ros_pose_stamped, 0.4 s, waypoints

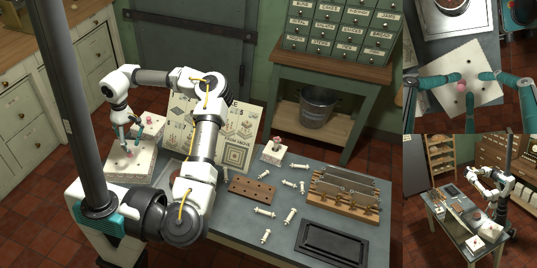R 413 195 184, 0 0 -100, -74 67 0, 35, tips 0 -24 200, 21 12 200, -21 12 200. Base. Camera -296 -397 1098, 66 27 -70, 35 -94 -3
pose: {position: {x: 0.4134, y: 0.1953, z: 0.1844}, orientation: {x: 0.407, y: -0.913, z: 0.002, w: 0.001}}
gripper: {position: 0.0351}
thumb: {thumb_x: 0.0000, thumb_y: -0.0241, thumb_z: 0.1996}
index: {index_x: 0.0206, index_y: 0.0116, index_z: 0.1996}
middle: {middle_x: -0.0208, middle_y: 0.0121, middle_z: 0.1997}
base: {forward: 0.0000, left: 0.0000, turn_left: 0.000}

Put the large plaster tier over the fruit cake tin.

pose: {position: {x: 0.4130, y: 0.1969, z: 0.1845}, orientation: {x: 0.407, y: -0.913, z: 0.002, w: 0.001}}
gripper: {position: 0.0354}
thumb: {thumb_x: 0.0000, thumb_y: -0.0242, thumb_z: 0.1995}
index: {index_x: 0.0210, index_y: 0.0116, index_z: 0.1997}
middle: {middle_x: -0.0209, middle_y: 0.0123, middle_z: 0.1998}
base: {forward: 0.0321, left: 0.0419, turn_left: 0.001}
